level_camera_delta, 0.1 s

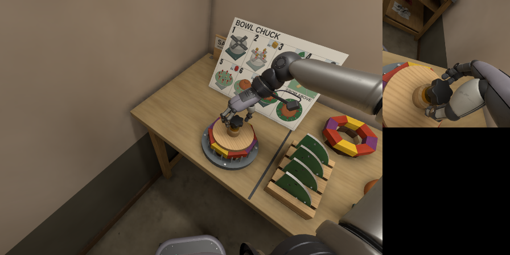R 143 453 349, 1 100 0, -98 1 -21, 53, tips 12 6 104, 20 72 105, 5 72 105, -9 34 55. Base. Head -6 54. Camera 1451, 0 81 58, 100 0 0

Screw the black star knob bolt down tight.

R499500500500428501501t500500500i500500500r500500500 B500500500 E500500
